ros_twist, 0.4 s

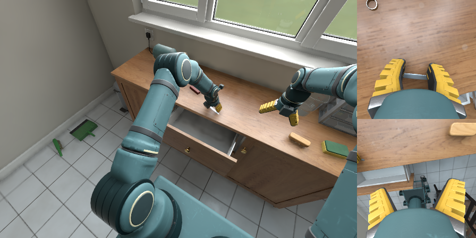R 622 -110 197, 0 0 -100, 0 -100 0, 87. L 714 175 16, 40 -16 -90, -37 -93 0, 45. Camera 73 38 701, 51 32 -80, 53 -85 0

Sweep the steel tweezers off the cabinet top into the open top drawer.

right_twist: {linear: {x: 0.000, y: 0.000, z: 0.000}, angular: {x: 0.00, y: 0.00, z: 0.00}}
right_gripper: {position: 0.087}
left_twist: {linear: {x: -0.067, y: 0.026, z: 0.001}, angular: {x: 0.01, y: 0.00, z: 0.62}}
left_gripper: {position: 0.043}
